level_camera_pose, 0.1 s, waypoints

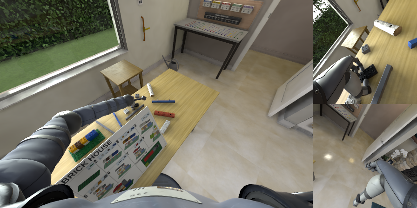R 698 210 351, 0 100 0, 72 0 69, 96, tips 15 -12 123, 21 106 124, 4 106 125, -13 107 122, -28 104 102. L -185 701 534, 0 100 0, 24 0 -97, 16, tips 17 -26 106, 17 -68 107, 6 -44 63, -10 -41 57, -21 -41 52. Base. Head 0 52. Camera 697, 0 78 62, 100 0 0
R675553338500600500572500569096t500500500i500500500m500500500r500500500l500500500 L454675383500600500524500403016t500500500i500500500m500500500r500500500l500500500 B500500500 E500500

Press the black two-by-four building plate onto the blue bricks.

R675553338500600500571500570096 L454671383500600501525500403001t501494498i501506498l500499499
